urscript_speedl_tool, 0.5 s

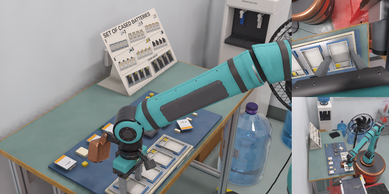R -43 821 814, 0 100 0, -57 0 -83, 63. Camera 863, 0 53 85, 100 0 0

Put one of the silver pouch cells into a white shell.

speedl(in_tool([-0.138, 0.020, -0.044, 0.00, 0.00, 0.00]), a=5)
rq_move(108)
